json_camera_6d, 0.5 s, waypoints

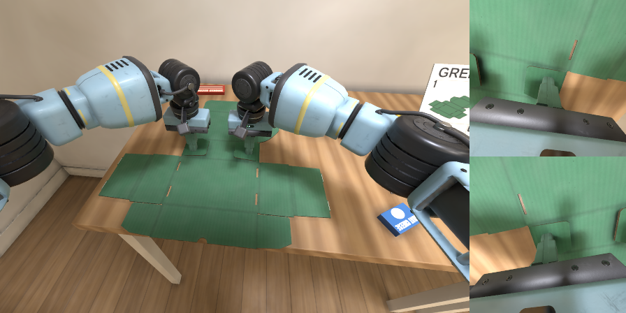R 42 -20 587, 1 68 74, -100 -7 8, 0. L -124 -30 597, 0 68 73, -99 -8 7, 0. Base. Head 1 47. Camera 1300, 0 -68 -74
{"right": {"position": [0.042, -0.020, 0.587], "rotation": [-0.099, 0.735, -0.671, -0.995, -0.065, 0.075], "gripper": 0.000}, "left": {"position": [-0.124, -0.030, 0.597], "rotation": [-0.107, 0.728, -0.677, -0.994, -0.082, 0.070], "gripper": 0.000}, "base": [0.000, 0.000, 0.000], "head": [0.010, 0.828]}

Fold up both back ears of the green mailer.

{"right": {"position": [0.067, -0.040, 0.556], "rotation": [-0.099, 0.735, -0.671, -0.995, -0.069, 0.072], "gripper": 0.000}, "left": {"position": [-0.151, -0.056, 0.573], "rotation": [-0.107, 0.727, -0.678, -0.994, -0.079, 0.072], "gripper": 0.000}, "base": [0.000, 0.000, 0.000], "head": [0.012, 0.829]}
